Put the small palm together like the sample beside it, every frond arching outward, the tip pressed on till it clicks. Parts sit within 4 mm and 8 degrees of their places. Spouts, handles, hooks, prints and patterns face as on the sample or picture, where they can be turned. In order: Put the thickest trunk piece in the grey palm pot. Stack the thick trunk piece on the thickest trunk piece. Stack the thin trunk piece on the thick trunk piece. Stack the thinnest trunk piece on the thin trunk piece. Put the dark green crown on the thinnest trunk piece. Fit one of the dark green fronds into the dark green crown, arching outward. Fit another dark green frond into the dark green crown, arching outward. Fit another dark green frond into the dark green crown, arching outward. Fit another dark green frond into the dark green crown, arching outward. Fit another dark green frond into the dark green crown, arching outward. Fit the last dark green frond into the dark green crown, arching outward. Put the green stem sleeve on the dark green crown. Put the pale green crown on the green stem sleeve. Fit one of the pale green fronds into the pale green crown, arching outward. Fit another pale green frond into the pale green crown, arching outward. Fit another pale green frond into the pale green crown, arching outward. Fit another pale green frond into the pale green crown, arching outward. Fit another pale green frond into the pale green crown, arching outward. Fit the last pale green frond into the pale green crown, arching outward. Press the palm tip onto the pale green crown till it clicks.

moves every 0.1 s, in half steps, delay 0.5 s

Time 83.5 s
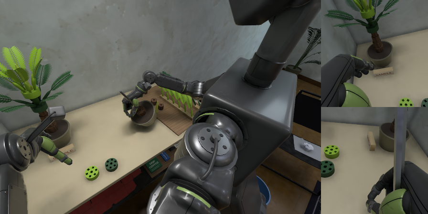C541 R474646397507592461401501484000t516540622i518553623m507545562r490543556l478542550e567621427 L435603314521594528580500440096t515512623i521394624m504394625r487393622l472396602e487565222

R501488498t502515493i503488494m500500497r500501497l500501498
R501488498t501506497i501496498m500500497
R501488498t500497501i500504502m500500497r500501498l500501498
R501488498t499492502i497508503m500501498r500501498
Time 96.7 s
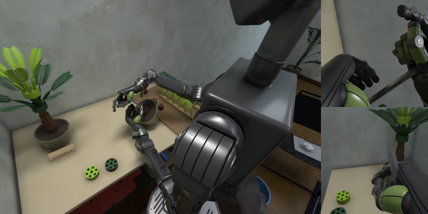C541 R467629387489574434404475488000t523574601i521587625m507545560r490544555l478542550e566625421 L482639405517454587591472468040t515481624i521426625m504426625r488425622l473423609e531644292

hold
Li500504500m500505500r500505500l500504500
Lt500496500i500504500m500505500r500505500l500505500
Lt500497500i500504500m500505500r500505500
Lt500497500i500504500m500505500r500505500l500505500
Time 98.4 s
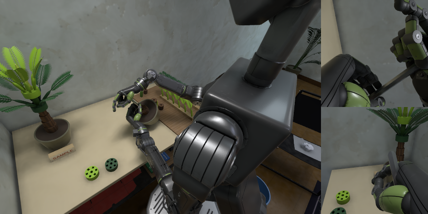C541 R467629387489574434404475488000t523574601i521587625m507545560r490544555l478542550e566625421 L482638408517454587591472468010t515467624i521441625m504443626r488443622l472441609e532644294

Lt508451468i498526485m501515493r501507497
Lt507453469i498525486r501508497
Lm501514493r501507497
Lt507455470
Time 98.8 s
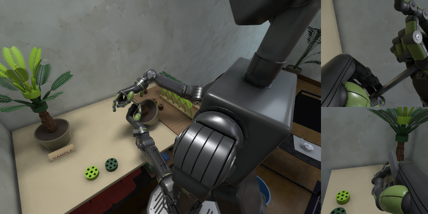C541 R467629387489574434404475488000t523574601i521587625m507545560r490544555l478542550e566625421 L482638408517454587591472468008t515466625i521444626m504442625r487444622l472447609e531644294

Li498525486r501508497
L500500496r501507497
hold
Rt496481516
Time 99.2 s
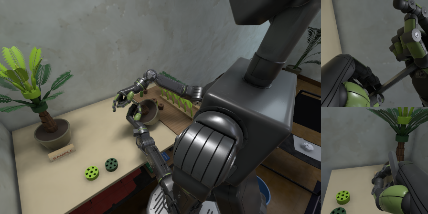C541 R467629387489574434404475488000t523574601i521587625m507545560r490544555l478542550e566625421 L482638408517454587591473468003t516462623i521445625m505444625r488445622l472447609e532644294

Rt493460524
Rt494456521
Rt495457511
Rt495459502
Rt496465498 Lt507455470m502515492
Rt497478497
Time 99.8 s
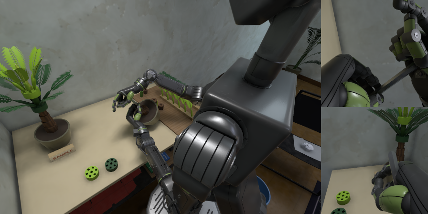C541 R467629387489574434404474488000t523572604i521587625m507545560r490544555l478542550e566625421 L482638408517454587591473468002t516462623i521445625m503444625r488445621l472447609e532644294

Rt499493498
Rt500501499
hold
hold
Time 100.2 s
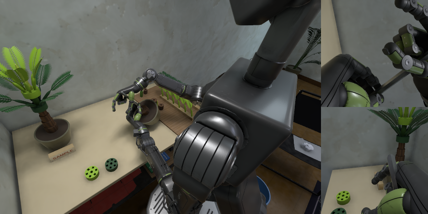C541 R467628386489574434404475487025t516525626i521587625m507545560r490544555l478542550e566625421 L482638408517454587591473468002t516462623i521445625m503444625r488445621l472447609e532644294

Lr500505498
hold
R503490503t502507501i494497500m499498514r500497511l501497510 Lm504516491
R504478515
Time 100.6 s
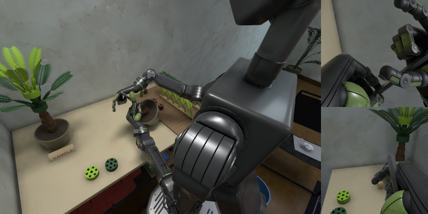C541 R467629387490575434404475487050t513501623i521587625m507545560r490544555l478542550e566625421 L483638408517454587591473468002t515462623i521446625m501445624r488445621l472447609e532644294

R505468524t502507501i495498500m500499512
R507464529t501505501i499495500m500500503 Lm500514492
R507458534t500502500i499500500m500499499r500500501
R507458534
R507462534
R507466534503504499500i500501500
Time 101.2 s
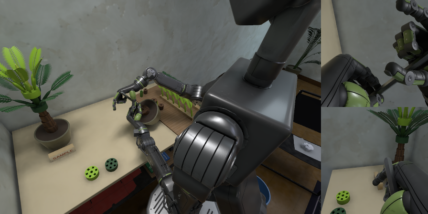C541 R467627388490575434404475487044t515506624i517585625m506544570r490541563l479539557e565624422 L483638408517454587591473468002t515463623i521446624m505445624r487445621l472447609e532644294

R511476540506512496500
R516488548509522493500 L499492497
R521498557513532490500 L500490496499498502500
R522500560518540488500 L500488496497498503500t506456471
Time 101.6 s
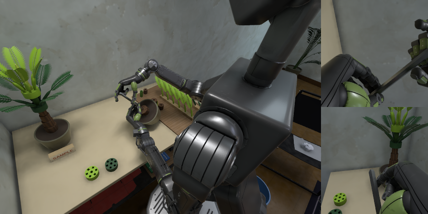C541 R469619395489575434404475487039t515510624i515583625m506543574r490541566l479539560e565620427 L482638408517454587591473468002t516462623i521446624m507445625r487445621l472447609e531644294

R522500560520546485500 L500486496496500505500
R519500561517546481500 L498484495495500507500
R518498560515546480500 L496484494492500508500
R518498560513546480500 L494482493492500509500
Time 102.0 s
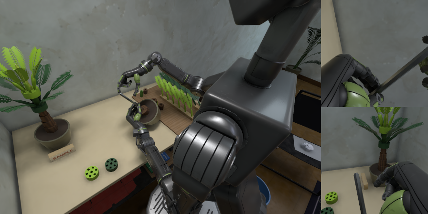C541 R471614405486578439403478495039t515510624i515584625m506543574r490540566l479539560e568617432 L482638408517455587591472468001t516461623i521446624m507445625r487445621l472447609e531644293

R515498557512542481500 L496486494488500512500t507464476i499522488m498510495r502508497l502504499
R513498549510534482500 L496484494487500516500t508462474
R513498541506526485500 L494486493484502517500i498521489r501505498
R510498533504516491500 L493484491481502518500i498523488m503509496r500504499l505503499
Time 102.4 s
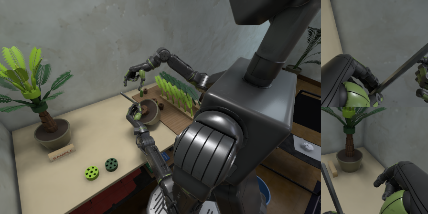C541 R475615418478586453403486521039t515509624i515584625m506543574r490540566l479539560e575614437 L483637408518459589592474469000t515461623i521446624m507445624r487444621l472447609e531644292

R506498520502508496500 L492486488478504521500i498524487m503509496r500503499l504503499
R503498508 L491490485478506521500i497524487m503510496
L486490481480506520500m501511495r501503499
L484492478483508519500m500511494
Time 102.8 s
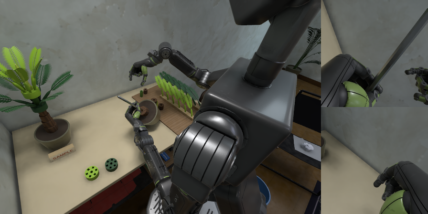C541 R479615434478593470415497553039t515509624i515584625m506543574r490540566l479539560e575610440 L482636407522470593594480471000t513452620i521449623m502450622r488448620l470447609e528644289

L483496475484508517500t505469478i496525487m498510495r500502499l500499500
L483496473487508514500t504473482i496523488m497508496
L483496473491510511500t503479488i497519491m497506498r500501500
L483496475494510508500t503476485i496521490m497507497
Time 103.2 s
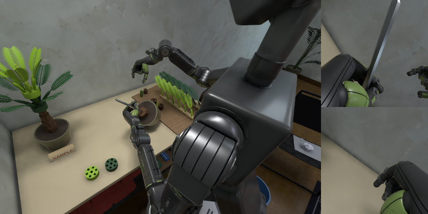C541 R480615439480594473420500560039t515509624i515584625m506543574r490540566l479539560e576609441 L481634405528488595595490471000t515447618i522448624m505450623r488451620l472449609e517643283

L486496481496508505500t506471480i497524487m499509495r501502500
Lt508467476i497528485m501511494r500503498
Lt508468475r500504498
Rt500503500i500497500 Lt508473480i497523487m503509495r500503499
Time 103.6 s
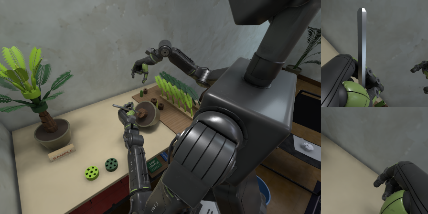C541 R480615439480594473420500560039t515509624i515584625m506543574r490540566l479539560e576609441 L477634401534503594594499466000t517449619i523447625m508450623r488452620l473450609e503638275

R503504488498498499500t500512500i500488500 Lt506481488i498516492m503507497r501502500
R502516475496498498500i500488500 Lt505488493i498512494m502504498r501501500l500499500
R501530457490494493500t500504500i500495500 Lt503495498i498508497m500503499
R499542441483488488500t501515498i502485497m500500499r500500499l500500499 Li498509496r500501500
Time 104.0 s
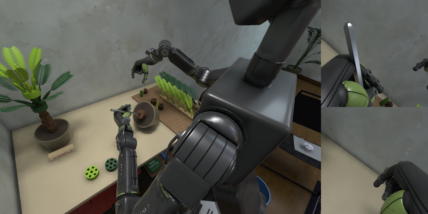C541 R480615439480594473420500560039t515509624i515584625m506543574r490540566l479539560e576609441 L474634397539507592592501461000t513445618i522449624m502451623r488452620l473449609e494633270

R499552428479484484500t500501500i500496500m500501501r500500501l501500500
R499562417476484481500t500502500 Lt504494497
R500558419476484479500t500508499i500492499m501500500r500500499l501500500
R500548430481486483500t500498501i500502501m501500500r500500499
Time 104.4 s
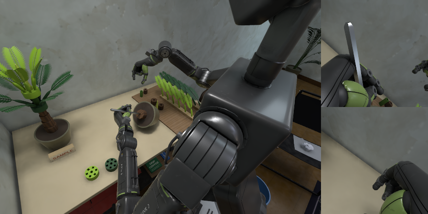C541 R481617437481594472419501559026t515518624i515575625m506543574r490540566l479539560e576610441 L475633397539507592592501461000t515443617i522451624m505452624r488452621l473449609e494633270

R501534448488490488500t500499500r500499500
R503524464494494493500t500495501i499506501m500500501r500500501
R502510479496498498500
hold
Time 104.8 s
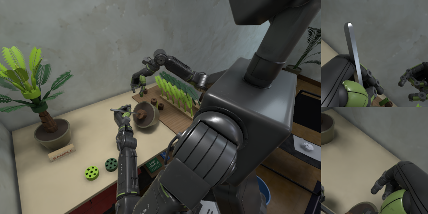C541 R481628421495590456415519549017t515524624i516569625m506544574r490540566l479539560e572615436 L474633397539507592592501461000t513443618i521451624m503451624r488452621l473448609e494633270

hold
R502498501
hold
hold
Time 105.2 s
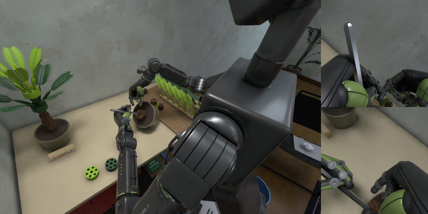C541 R481637409508585447414532539018t515524624i516570626m507544574r490540566l479539559e569618431 L474633397539507592592501461000t513443618i521451624m503451624r488452621l473448609e494633270

R500498500
hold
R501498498
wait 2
R499510493
R496522489503500499500
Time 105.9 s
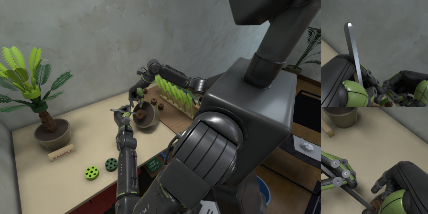C541 R481638408508584446414533539018t515523624i515570625m507543575r490540566l479539559e569618431 L474633397539507592592501461000t513443618i521451624m503451624r488452621l473448609e494633270

R498528484
R499528482503502499500
R503526484
R504520486
R504510491
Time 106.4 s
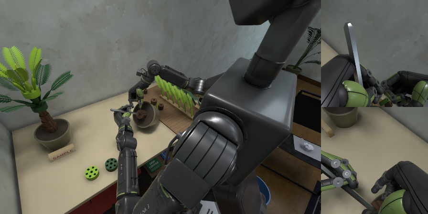C541 R480639407508584447414533539018t515523624i515570625m507543575r490540566l479539559e569619430 L474633397539507592592501461000t513443618i521451624m503451624r488452621l473448609e494633270

hold
hold
Rt500506500i500495500
hold
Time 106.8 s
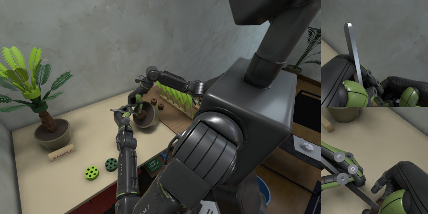C541 R480646404508585448414533540018t515523624i515570625m507543575r490540566l479539559e569621428 L474633397539507592592501461000t513443618i521451624m503451624r488452621l473448609e494633270

Ri500494500
Rt500504500i501494500
Rt500504500i501494500
Rt500504500i501494500
Rt499504500i500494500
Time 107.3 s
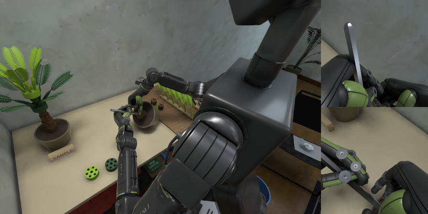C541 R480647403508585448414533540017t515524624i515569626m507543575r490540566l479539559e570622427 L474633397539507592592501461000t513443618i521451624m503451624r488452621l473448609e494633270

Rt499504500i500494500
Rt500504500i500499500
Rt500505500
Rt501508497i502488496m500500499
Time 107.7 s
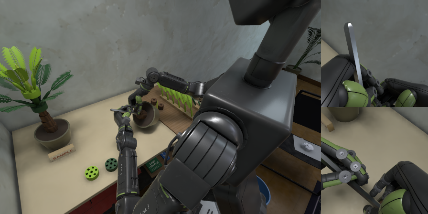C541 R480647403508585448414533540006t515531624i516561626m507543575r490540566l479539559e570622427 L474633397539507592592501461000t513443618i521451624m503451624r488452621l473448609e494633270

Rt503527488i506468485m500500497r500500497l500500498
Rt506542474i510454469
Rt508546469i512452463m500500497r500500497l500500497
Rt508546469i512452463m500500497r500500497
R500498500500500500500t508544470i512451462m500500497r500500497l501500498
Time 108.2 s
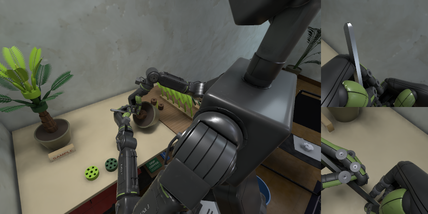C541 R480646403508585448414533540001t515535625i516558626m507543575r490540566l479539559e570622427 L474633397539507592592501461000t513443618i521451624m503451624r488452621l473448609e494633270

Rt508543472m500500497r500500497l501501498
Rt508542472m500500497r500500497l501501498
Lt505489494i499513494m501505497r500502499
Rm500500497r500501497l500500498 Lt506482489i498517492m502507496r500503498
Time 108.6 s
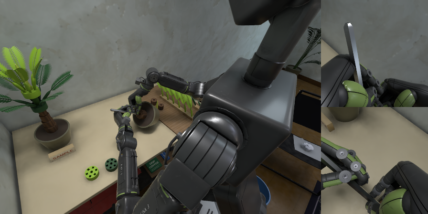C541 R480647403508585448414533540000t515539623i516557626m507543571r490540563l479539557e570622427 L474633397539507592592501461000t513443618i521451624m503451624r488452621l473448609e494633270

Lt507479486i498519490m502509495r500504498l500501500
R498498499m500500497l500500498 Lt507475482i497521488m502510494r501504498
R495496496 Lt507472478i497523486m501511493r501505498
R492494494m500501498r500501499l500501499 L503498499l501501500
R491494492 L500498496i497522487r501503498
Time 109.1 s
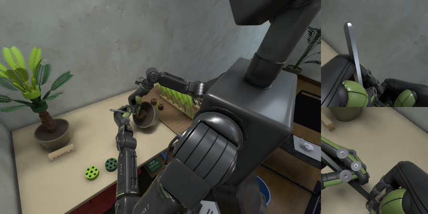C541 R480647403509585448415533540000t515539623i516557626m507544567r490540560l479540554e570622427 L474633397539507592592501461000t513443618i521451624m503451624r488452621l473448609e494633270

R488494488 L495498491
R485492485r499501499l500501499 L492498488
R484492482 L491496485
R483492479 L490496483
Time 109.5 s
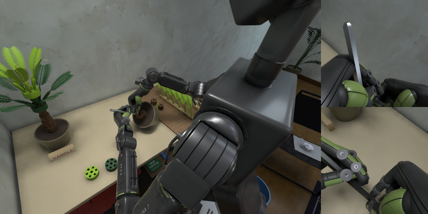C541 R480647402509585448415533540000t514539623i516557626m507544564r490541557l479540552e569622427 L474633397539507592592501461000t513441617i521453623m503453623r488453621l472449609e494633270

R479490478 L490494483m502509495
R479488478 L488492482
R479488478 L487490484i497521488
L492490488
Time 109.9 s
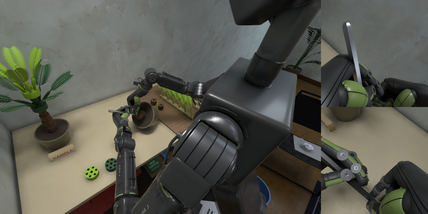C541 R479647401509585448415534540000t514539623i516557626m507545563r490542557l478541551e567622426 L473634396539507592592501461000t513441616i521454623m503454622r488453620l473450609e493632269

hold
hold
hold
R490490489 L499494493
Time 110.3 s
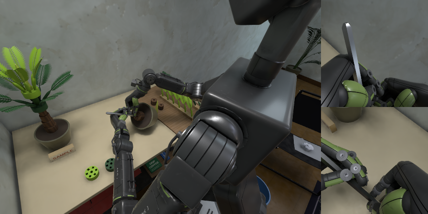C541 R477647399509585448415534541000t513539623i516557626m507545563r490542556l478542551e565622425 L471634393539506592592500461000t514440616i521454623m504454623r489452621l473450609e493631267

R487490485 L494494489
R482490481 L489494486
R478490475 L486492481
R472490468t511542472r500501500 L481492474
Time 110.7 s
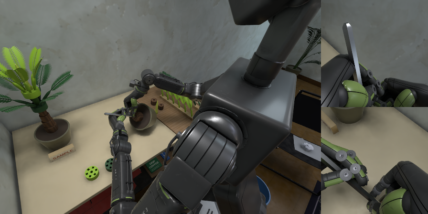C541 R475647397509585448415534540000t513540623i516557626m507545563r490542556l478542551e564622424 L470634392539506592592500461000t515440616i522454623m505453623r489452621l473450609e492630266

R469490465 L476490470
R467488462 L473490467
R464488458 L471490466
R462488457 L470492463
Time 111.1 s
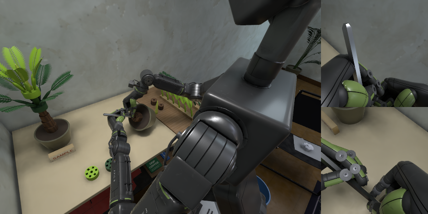C541 R474647396509585448415534540000t513540623i516557626m507545563r490542556l478542551e562622423 L468634391539506592592500461000t515440616i522454623m505453623r489452621l473450609e491630264

R463488455 L472492464
R463488455 L472492464
R463488455 L471492466
R463488455 L469492465
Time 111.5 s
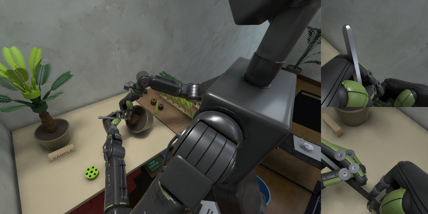C541 R470647391510585448415534541000t513540623i516557626m507545563r490543556l478542551e558621420 L464634386539506592592500461000t515440616i522454623m505453623r489452621l473450609e489627260

R461488455 L469490465
R461488455 L472492464
R463488455t513542472i513450462e465476485 L474492465
R464488456e465468496 L473492467
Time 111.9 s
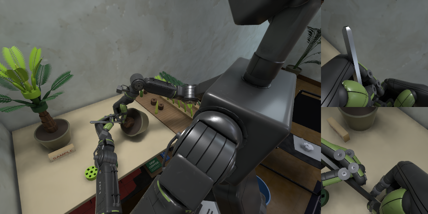C541 R463647385510585448415534541000t512540623i516557626m507545563r490543556l478542551e551620415 L457634379539506592592500461000t515440616i522454623m505453623r489452621l473450609e487622255

R466488459e467468496 L474492469
R470488463e469470495 L477492473
R473488467e472472494 L482492477
R476488470e475474493 L485492480
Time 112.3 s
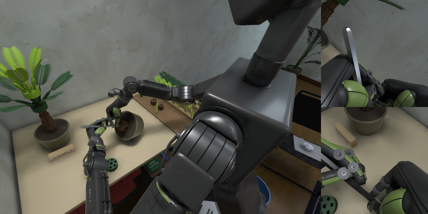C541 R457647378510585448415534541000t512540623i516557626m507545563r490543556l478542551e545618410 L451634373539505592592500461000t515440616i522454623m505453623r489452621l473450609e485618251

R480488472e477478492 L486492481
R483488475e481480494 L491492485
R486488481e485484495 L495492491
R491490485 L500494496
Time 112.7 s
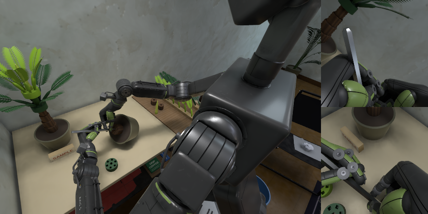C541 R451647371510585448415534541000t512540623i516557626m507545563r490543556l478542551e539612410 L445634365539505592592500461000t515440616i522454623m505454623r488452621l473450609e483614248

hold
hold
hold
R499494497 L506494502
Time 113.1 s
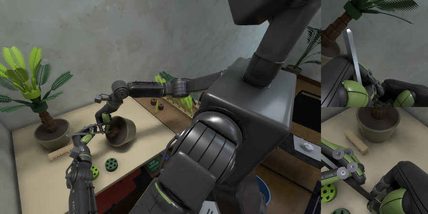C541 R447647368510585448415534540000t512540623i516557626m507545563r490543556l478542551e535608410 L441634362539505592592500461000t515440616i522454623m505454623r489452621l473450609e482612246

R503496503497500501500t514542472i514450462e500492511 L508492506
R508496508495500502500e506490522 L513488510
R512494512493500506500e513498525 L515484515
R516490518490500509500 L519478521
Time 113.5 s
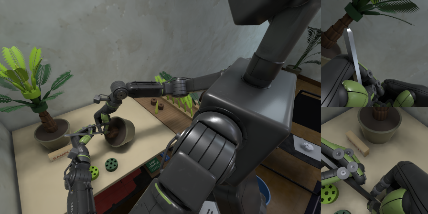C541 R446647367509585448415534540000t513540623i516557626m507545563r490543556l478542551e535607410 L441634361539506592592501461000t515440616i522454623m505454623r489452621l473450609e482611246

R521488522487500510500 L523472527
R526486526484500511500 L528468532t506478483i497519489m500508495r500501499l500499500
R528486532484500513500 L532466536t507475479i497521487m500510494
R531486533480502515500 L537464540
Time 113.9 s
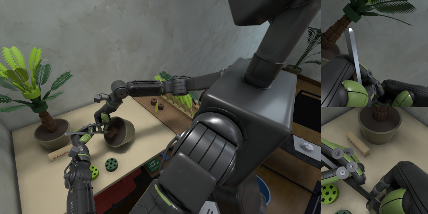C541 R447646367509584447415534540000t514540623i516557626m507545563r490543556l478542551e535606412 L441632362539506592592501461000t515440616i522454623m505454623r489452620l473450609e482611246

R531488533480502515500 L538466543i497520488m500508496
R531490533480500515500 L539466545l501501499
R531492533480500515500 L541470546t506478483i497518490m500506497
R531494533479500517500 L543474547t508475479i497520488m501507496
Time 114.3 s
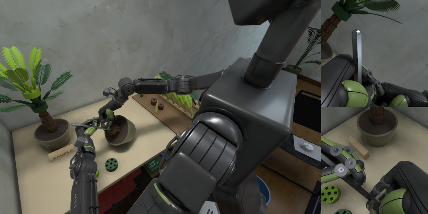C541 R450644372503580439412531536000t514540623i516557626m507545563r490543556l478542551e543609419 L446627367539507592592501461000t515440616i522454623m505453623r489455619l473450609e480611247

R531496533479500517500 L545478548e494520539
R530498531480500515500e551524503 L545482548l501501500e492520543
R529500530480500515500 L541484546t508475480m501505498
R526502526481500514500 L540488543t508478484i497519490m501503499
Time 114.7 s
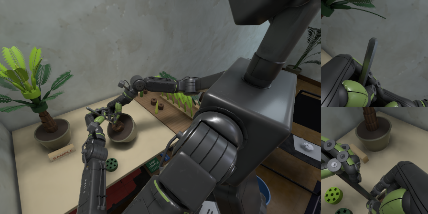C541 R456641379494570429409525533000t514540623i516557626m507545563r490543556l478542551e555615426 L453620377539508592592501461000t514440616i521455622m504456621r489455619l471447609e479613251

R525504524483500514500 L536492542t507484489i498515492m501501500r500499501
R522504520484500513500 L533494538t505491495i498511495m500500501r499498501
R519504517486500511500 L531496533t503493497i498511495
R515504511489500510500 L526498526t503498499i498509496m500497503r499498501
